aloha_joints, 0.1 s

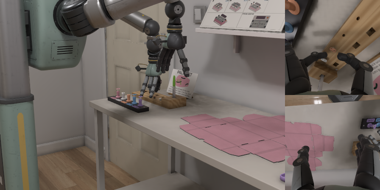R joints 118 46 -107 119 -84 18 70, 463 -225 208, 0 0 -100, -1 100 0, 126, tips 0 -75 145, 23 74 147, 0 74 147, -23 74 147. L joints 103 9 -124 82 -60 16 15, 575 59 48, 0 0 -100, 85 52 1, 24, tips 0 21 129, 23 -103 129, 0 -20 131, -23 -100 131. Torso joints 688. Base. Camera -445 -1340 448, 55 80 -23, 83 -56 -1
[1.794, 0.160, -2.160, 1.433, -1.049, 0.282, 0.263, 0.19, 0.000, 0.021, 0.129, 0.023, -0.103, 0.129, 0.000, -0.020, 0.131, -0.023, -0.100, 0.131, 2.052, 0.810, -1.869, 2.075, -1.462, 0.310, 1.228, 1.00, 0.000, -0.075, 0.145, 0.023, 0.074, 0.147, 0.000, 0.074, 0.147, -0.023, 0.074, 0.147, 0.688, 0.000, 0.000, 0.000]

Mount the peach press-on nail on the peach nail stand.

[1.783, 0.155, -2.166, 1.423, -1.043, 0.279, 0.251, 0.19, 0.000, 0.021, 0.129, 0.023, -0.103, 0.129, 0.000, -0.020, 0.131, -0.023, -0.104, 0.128, 2.052, 0.810, -1.870, 2.074, -1.462, 0.310, 1.227, 1.00, 0.000, -0.075, 0.145, 0.023, 0.074, 0.147, 0.000, 0.074, 0.147, -0.023, 0.074, 0.147, 0.688, 0.000, 0.000, 0.000]
